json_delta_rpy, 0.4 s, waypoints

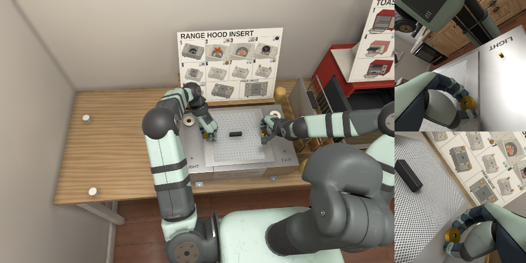R 465 -124 142, 1 0 -100, 99 10 1, 23, tips 12 19 105, 20 56 105, 5 53 105, -9 33 56. L 461 117 144, 0 0 -100, 77 64 0, 22, tips 12 -21 104, 20 -56 106, 6 -55 106, -9 -34 56. Base. Camera 23 198 975, 48 -5 -87, -8 -100 1

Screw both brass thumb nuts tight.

{"right": {"position": {"x": 0.3, "y": -0.6, "z": -1.0}, "rotation": {"roll": 0.1, "pitch": 0.1, "yaw": -8.4}, "grip": 0.26, "thumb": {"thumb_x": 0.4, "thumb_y": -0.7, "thumb_z": -0.1}, "index": {"index_x": 0.0, "index_y": -5.4, "index_z": 0.0}, "middle": {"middle_x": 0.0, "middle_y": 0.0, "middle_z": 0.2}, "ring": {"ring_x": 0.0, "ring_y": 0.0, "ring_z": 0.1}}, "left": {"position": {"x": 1.7, "y": 0.2, "z": -0.6}, "rotation": {"roll": 0.0, "pitch": 0.2, "yaw": -19.2}, "grip": 0.03, "thumb": {"thumb_x": 2.3, "thumb_y": -20.5, "thumb_z": -5.5}, "index": {"index_x": -0.9, "index_y": 12.4, "index_z": -3.3}, "middle": {"middle_x": -0.8, "middle_y": 8.3, "middle_z": -4.1}, "ring": {"ring_x": 0.0, "ring_y": 0.0, "ring_z": -3.0}}, "base": {"forward": 0.1, "left": -0.1, "turn_left": 0.0}}
